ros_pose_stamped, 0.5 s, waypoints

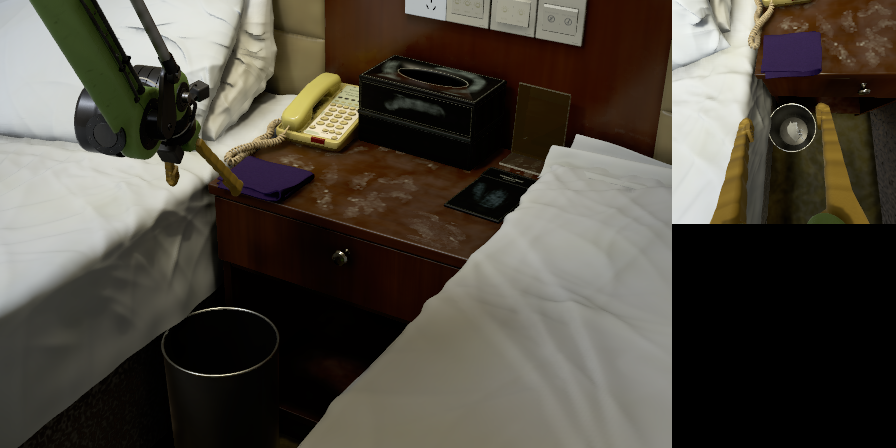R 852 195 632, 54 13 -83, 23 -97 0, 96. Camera -410 -814 1463, 75 45 -49, 51 -86 0
pose: {position: {x: 0.8520, y: 0.1950, z: 0.6321}, orientation: {x: -0.951, y: -0.111, z: -0.288, w: 0.035}}
gripper: {position: 0.0956}

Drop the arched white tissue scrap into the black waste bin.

finished: true
